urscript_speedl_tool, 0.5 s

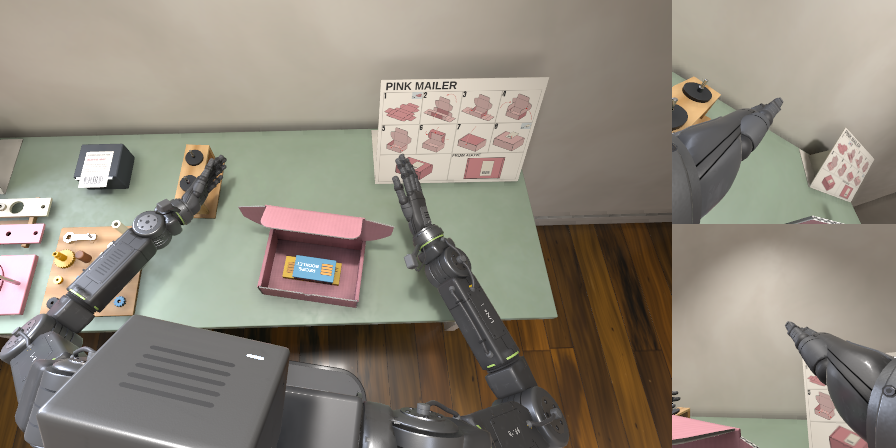R 101 768 390, -77 38 52, 22 -60 77, 25, tips 47 87 63, 23 120 81, 3 129 86, -15 122 82, -33 103 72. L -250 841 458, 98 8 16, 18 -16 -97, 25, tips 47 -87 63, 22 -120 82, 3 -129 85, -15 -122 82, -34 -105 70. Base. Camera 1042, 0 92 39, 100 0 0

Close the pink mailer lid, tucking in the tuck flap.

speedl(in_tool([-0.061, -0.030, 0.039, 0.06, 0.38, 0.89]), a=5) # right
rq_move(177) # right
set_thumb([0.000, 0.000, 0.000]) # right
set_index([0.000, 0.000, 0.000]) # right
set_middle([0.000, 0.000, 0.000]) # right
set_ring([0.000, -0.001, 0.003]) # right
set_little([0.000, 0.000, 0.000]) # right
speedl(in_tool([0.004, 0.023, 0.069, 0.00, 0.00, 0.00]), a=5) # left
rq_move(176) # left
set_thumb([0.000, 0.000, 0.000]) # left
set_index([0.000, 0.000, 0.000]) # left
set_middle([0.000, 0.000, 0.000]) # left
set_ring([0.000, 0.000, 0.000]) # left
set_little([0.000, 0.000, 0.000]) # left
set_base([0.000, 0.000, 0.000])
